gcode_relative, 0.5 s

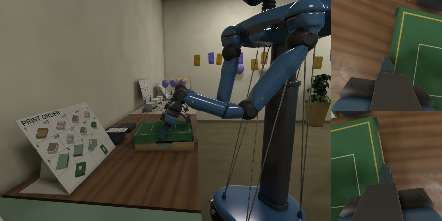R 524 -291 100, 38 -24 -89, -44 -90 6, 0. L 633 -67 90, 39 -23 -89, -43 -90 4, 0. Base. Camera 934 773 395, -36 -91 -19, -93 37 -4

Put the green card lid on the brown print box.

T1 G91 G1 X-9.6 Y-4.1 Z-12.6 A0.5 B-0.7 C0.0 S0.1
T2 G91 G1 X-10.1 Y-3.9 Z-8.8 A0.4 B-1.1 C-0.1 S0.0
